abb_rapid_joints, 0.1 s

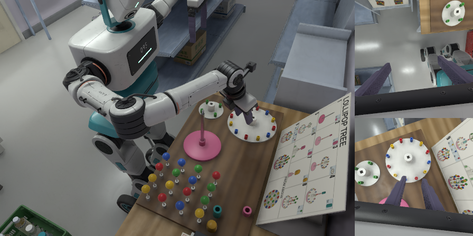R joints 106 28 -100 88 -76 65 2, 547 -34 150, 20 33 -92, 84 -54 -1, 42. L joints 138 76 -93 132 129 -113 64, 250 299 258, 0 0 -100, 0 -100 0, 128. Torso joints 356. Base. Camera 612 -690 823, -31 61 -73, 92 40 -6
T_ROB_R: MoveAbsJ [105.7,27.7,-100.0,88.0,-75.9,65.0,1.6], vmax, fine, tool0;
T_ROB_R: g_MoveTo 42.3;
T_ROB_L: MoveAbsJ [137.6,75.6,-93.3,131.6,129.3,-112.6,63.8], vmax, fine, tool0;
T_ROB_L: g_MoveTo 128.0;
Set_torso [355.7];
Set_base [0.0,0.0,0.0];

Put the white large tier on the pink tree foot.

T_ROB_R: MoveAbsJ [105.3,18.2,-99.8,80.0,-76.6,65.5,5.9], vmax, fine, tool0;
T_ROB_L: MoveAbsJ [137.6,75.6,-93.3,131.6,129.3,-112.6,63.7], vmax, fine, tool0;
Set_base [-0.2,0.0,0.0];
